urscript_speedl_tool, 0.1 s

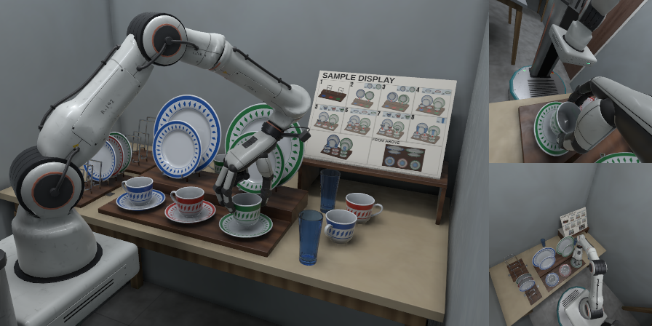R 10 509 1050, 0 100 0, -94 0 -33, 71, tips 21 19 176, 34 112 178, 9 111 178, -15 60 80, -31 59 72. Base. Camera 1367, 0 35 94, 100 -1 0

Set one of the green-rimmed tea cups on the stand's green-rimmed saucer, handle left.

speedl(in_tool([-0.001, -0.002, 0.045, 0.00, 0.00, 0.00]), a=5)
rq_move(150)
set_thumb([0.002, -0.018, 0.003])
set_index([-0.001, 0.011, 0.004])
set_middle([0.000, 0.000, 0.000])
set_ring([0.000, 0.000, 0.000])
set_little([0.000, 0.000, 0.000])
set_base([0.000, 0.000, 0.00])
